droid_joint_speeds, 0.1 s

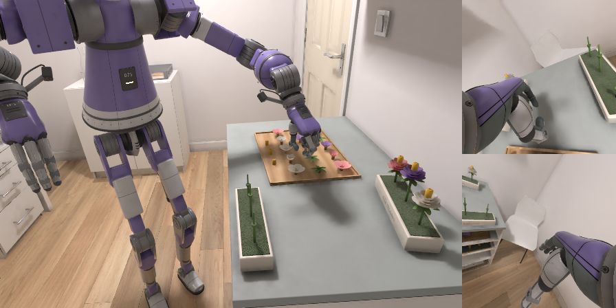R joints 0 96 -1 136 49 -53 63, 379 -302 273, 0 0 -100, 100 0 0, 96, tips 15 -12 123, 21 106 124, 4 106 125, -13 107 122. L joints 47 53 -43 93 47 -52 21, 523 288 138, 0 0 -100, -98 19 0, 13, tips 16 -26 106, 18 -65 106, 6 -44 73, -10 -40 65. Torso joints 508. Base. Camera 994 -301 542, -72 52 -47, 61 79 -6

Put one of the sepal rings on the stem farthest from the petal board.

[-0.01, 0.00, 0.01, 0.00, 0.00, 0.00, 0.00, 0.00, 0.000, 0.000, 0.000, 0.000, 0.000, 0.000, 0.000, 0.000, 0.000, 0.000, 0.000, 0.000, -0.16, 0.17, -0.03, -0.63, 0.75, 0.62, -1.00, 0.89, 0.002, -0.041, -0.010, 0.007, 0.025, -0.013, 0.000, 0.000, 0.000, 0.000, 0.000, 0.000, 0.000, 0.000, 0.000, 0.00]
